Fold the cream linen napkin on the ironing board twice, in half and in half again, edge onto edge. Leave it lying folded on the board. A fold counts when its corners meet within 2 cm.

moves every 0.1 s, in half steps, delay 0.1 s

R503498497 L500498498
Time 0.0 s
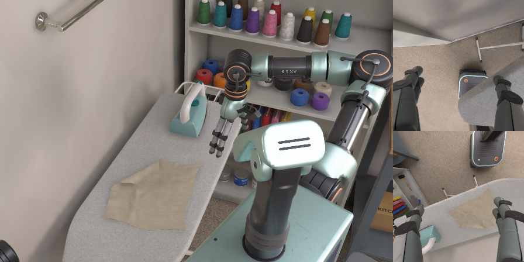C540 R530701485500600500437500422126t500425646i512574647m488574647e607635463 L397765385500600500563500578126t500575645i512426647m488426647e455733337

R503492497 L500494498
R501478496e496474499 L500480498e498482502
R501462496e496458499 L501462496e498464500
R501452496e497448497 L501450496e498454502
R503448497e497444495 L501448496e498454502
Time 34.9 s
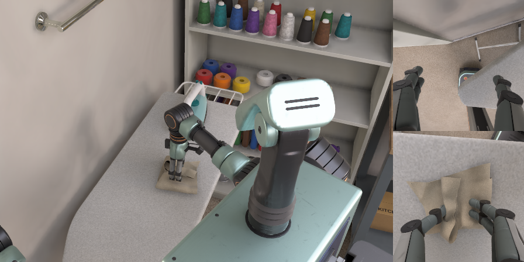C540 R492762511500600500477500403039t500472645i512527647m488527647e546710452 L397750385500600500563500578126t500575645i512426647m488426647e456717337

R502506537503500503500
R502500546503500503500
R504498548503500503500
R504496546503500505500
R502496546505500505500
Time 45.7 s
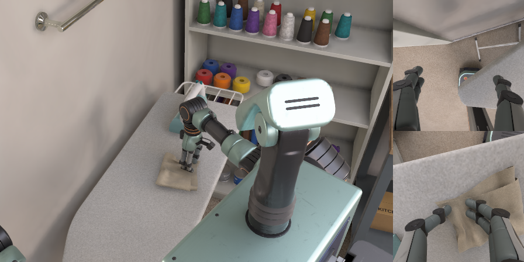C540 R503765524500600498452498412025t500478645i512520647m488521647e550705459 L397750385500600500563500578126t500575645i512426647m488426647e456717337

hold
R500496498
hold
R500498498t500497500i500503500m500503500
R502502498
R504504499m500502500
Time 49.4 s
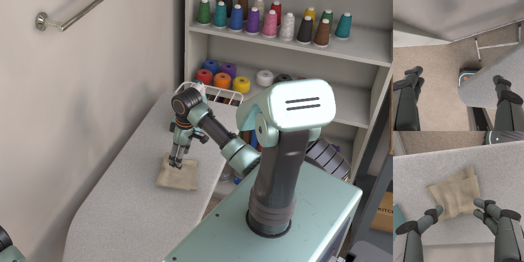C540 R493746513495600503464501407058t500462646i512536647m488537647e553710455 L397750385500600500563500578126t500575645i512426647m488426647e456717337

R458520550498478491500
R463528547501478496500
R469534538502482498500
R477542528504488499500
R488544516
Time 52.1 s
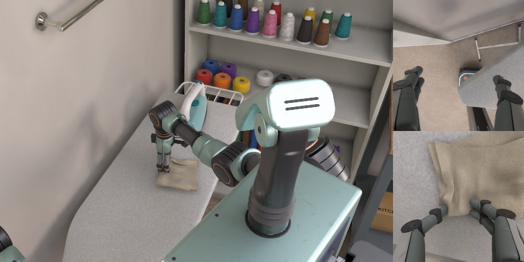C540 R481764525502599513484513402037t500474645i512527646m488527647e531699456 L397750385500600500563500578126t500575645i512426647m488426647e456718337

R500496490504500499500i500489497
R500498490504500499500t500508498i500492498m500492498
R500498492504500499500t500502501i500497501m500497500
R501498494t500498502i500500502m500500501
Rt500496503
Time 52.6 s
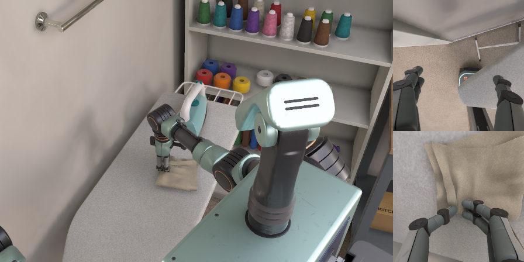C540 R481764523503599517484517403008t500489642i512514644m488514644e532703453 L397750385500600500563500578126t500575645i512426647m488426647e456717337

Ri500501501m500501501
Ri500501501m500501501
Rt500498501m500501501
hold
R500496498
R500498500
R500498500i500501500m500501500
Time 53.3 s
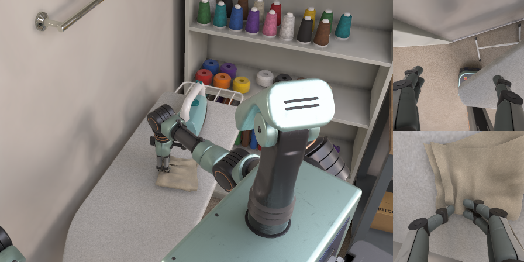C540 R481764523503599517484517403015t500484645i512516646m488516646e532703453 L397750385500600500563500578126t500575645i512426647m488426647e456718337

hold
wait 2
R501496496t500498500
R501492496t500497501i500502501m500502501
R502484498t500495501i500503501m500504501
R502478498t500495501i500504501
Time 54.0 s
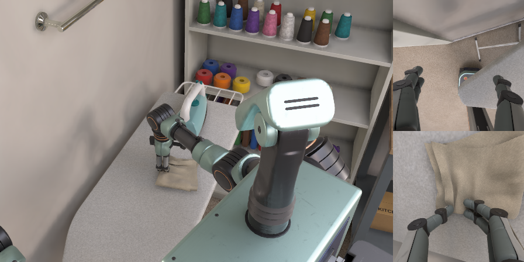C540 R480764523503599517484517403018t500483645i512517646m488517646e532703453 L397750385500600500563500578126t500575645i512426647m488426647e456718337

R503470497i500503500m500503500
R503462497t500498500
R508460492495500503500
R514460483490502508500
R529462470487512512500
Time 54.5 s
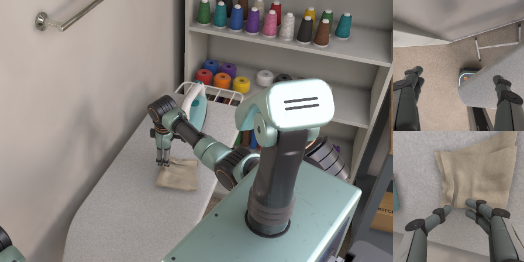C540 R481755522501599514484514402026t500478646i512521647m488521647e533703454 L397750385500600500563500578126t500575645i512426647m488426647e456717337

R545464455485520511500
R554474442486526509500
R555488438489528506500
R549506443490526500500
R544518450491522496500
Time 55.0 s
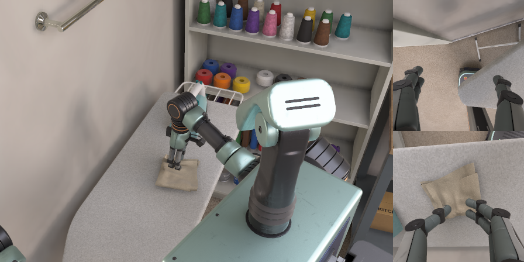C540 R493749509495600504463502407026t500478646i512521647m488521647e550711453 L397750385500600500563500578126t500575645i512426647m488426647e456718337

R531522462491514494500
R520518476493506494500
R511510486
hold
hold
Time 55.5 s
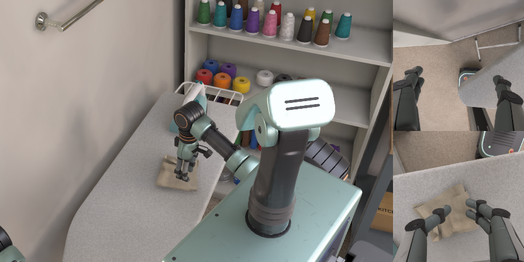C540 R500754502499600499455499411026t500478646i512521647m488521647e557714450 L397750385500600500563500578126t500575645i512426647m488426647e456717337

hold
R503498521500502500500
R509500545500504500500
R512506566498504502500
R514514577495506503500
R511522562
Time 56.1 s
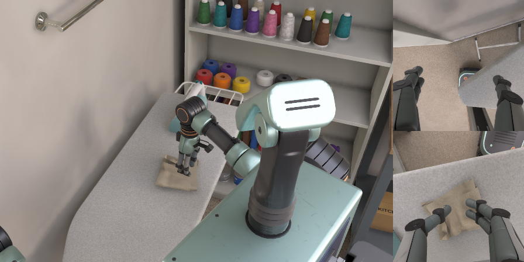C540 R501755511499600498453498412026t500478646i512521647m488521647e555710455 L397750385500600500563500578126t500575645i512426647m488426647e456717337

R509530541498502502500
R505532515
R502532502
R499522496
R500512498
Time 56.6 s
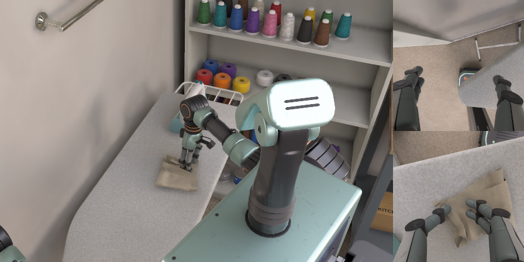C540 R503763521498600495451494413026t500478646i512521647m488521647e551705459 L397750385500600500563500578126t500575645i512426647m488426647e456718337

R505502503
R508498508
R510496510
R510496512
R510498510
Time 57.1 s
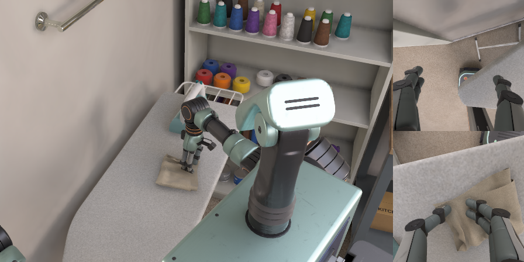C540 R504765523498600495452495413026t500478645i512521647m488521647e551705460 L397750385500600500563500578126t500575645i512426647m488426647e456717337

R508498508
hold
R504496501
hold
hold
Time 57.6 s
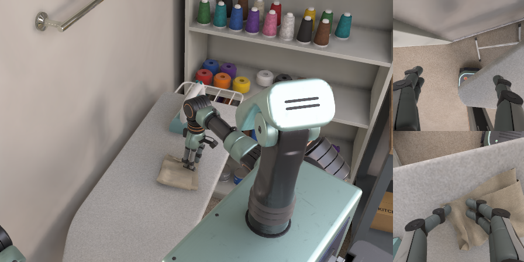C540 R505765525498600495452495413026t500478645i512521647m488521647e551703461 L397750385500600500563500578126t500575645i512426647m488426647e456717337

hold
R502498500
R503498503
R507498506
R507498504
R504492501
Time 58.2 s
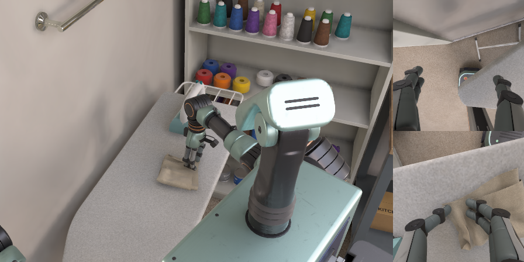C540 R506765526498600495451495413026t500478645i512521647m488521647e551702462 L397750385500600500563500578126t500575645i512426647m488426647e456717337

R502486498
R501476496
R501466494
R499458487502500498500
R493456476505496497500
